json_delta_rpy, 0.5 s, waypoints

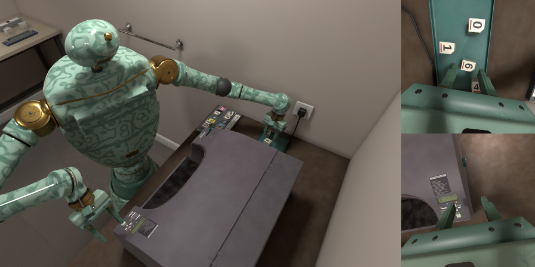R 460 -195 270, 49 19 -85, 36 -93 0, 60. L 368 647 61, 4 -18 -98, -99 -17 -1, 46. Base. Camera 877 -134 1041, -56 38 -74, 58 81 -2

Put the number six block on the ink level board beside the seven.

{"right": {"position": {"x": -0.3, "y": -0.2, "z": 0.1}}, "left": {"position": {"x": 1.1, "y": -8.0, "z": -12.8}, "rotation": {"roll": 0.0, "pitch": -0.1, "yaw": 0.1}}}
